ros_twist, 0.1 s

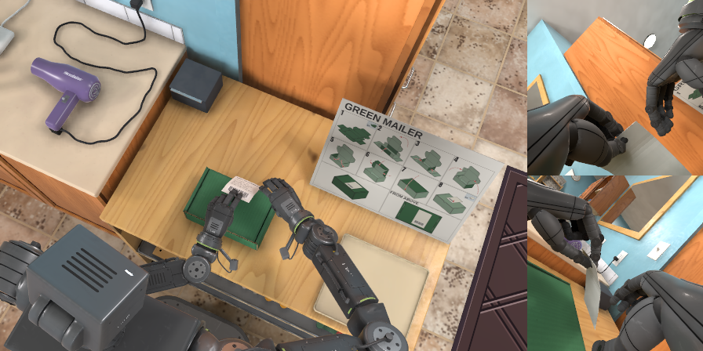R 495 -107 925, 29 50 -82, 41 70 58, 46, tips 13 10 104, 18 69 106, 3 68 105, -10 69 102, -23 71 92. L 455 -35 953, 92 0 -38, -38 0 -92, 0, tips 12 -38 103, 20 -45 105, 5 -45 105, -8 -36 47, -18 -35 43. Base. Camera 86 -252 2230, 33 13 -94, 41 -91 2

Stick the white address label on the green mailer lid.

right_twist: {linear: {x: 0.000, y: 0.000, z: 0.000}, angular: {x: 0.00, y: 0.00, z: 0.00}}
right_gripper: {position: 0.046}
right_thumb: {thumb_x: 0.000, thumb_y: 0.000, thumb_z: 0.000}
right_index: {index_x: 0.000, index_y: 0.000, index_z: 0.000}
right_middle: {middle_x: 0.000, middle_y: 0.000, middle_z: 0.000}
right_ring: {ring_x: 0.000, ring_y: 0.000, ring_z: 0.000}
right_little: {little_x: 0.000, little_y: 0.000, little_z: 0.000}
left_twist: {linear: {x: 0.000, y: 0.000, z: 0.000}, angular: {x: 0.02, y: 0.01, z: -0.04}}
left_gripper: {position: 0.000}
left_thumb: {thumb_x: 0.000, thumb_y: 0.000, thumb_z: 0.000}
left_index: {index_x: 0.000, index_y: 0.000, index_z: 0.000}
left_middle: {middle_x: 0.000, middle_y: 0.000, middle_z: 0.000}
left_ring: {ring_x: 0.000, ring_y: 0.000, ring_z: 0.000}
left_little: {little_x: 0.000, little_y: 0.000, little_z: 0.000}
cmd_vel: {linear: {x: 0.000, y: 0.000}, angular: {z: 0.00}}
